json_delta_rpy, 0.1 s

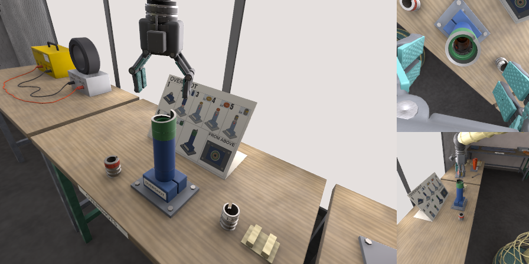R 641 -535 344, 0 0 -100, 10 -99 0, 100. Camera 209 -712 520, 83 16 -53, 23 -97 7

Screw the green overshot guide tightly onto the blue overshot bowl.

{"arm": {"position": {"x": 0.0, "y": -0.3, "z": 4.1}, "rotation": {"roll": 0.0, "pitch": 0.0, "yaw": 0.7}}}
